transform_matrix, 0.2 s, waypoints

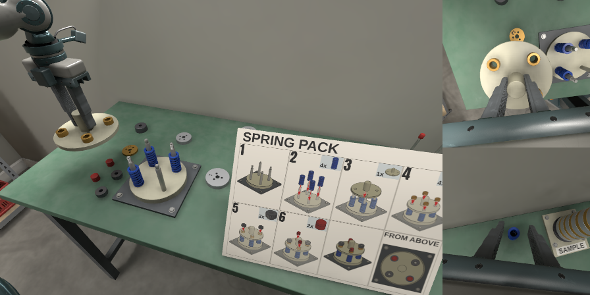R 828 -600 112, 49 -18 -85, -34 -94 0, 51. L 484 526 191, 0 0 -100, 1 -100 0, 34. Base. Head 17 41. Camera 137 26 521, 72 22 -66, 29 -96 0
right matrix: 0.804 -0.338 0.489 0.828 -0.288 -0.941 -0.176 -0.600 0.520 0.000 -0.854 0.112; gripper: 0.051
left matrix: 1.000 0.009 -0.002 0.484 0.008 -1.000 -0.003 0.526 -0.002 0.003 -1.000 0.191; gripper: 0.034
base: 0.000 0.000 0.000
head: 0.298 0.721

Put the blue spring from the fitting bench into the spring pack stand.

right matrix: 0.802 -0.338 0.492 0.828 -0.288 -0.941 -0.177 -0.600 0.523 0.000 -0.852 0.088
left matrix: 1.000 0.011 0.000 0.483 0.011 -1.000 -0.002 0.527 0.000 0.002 -1.000 0.194; gripper: 0.024
head: 0.284 0.718
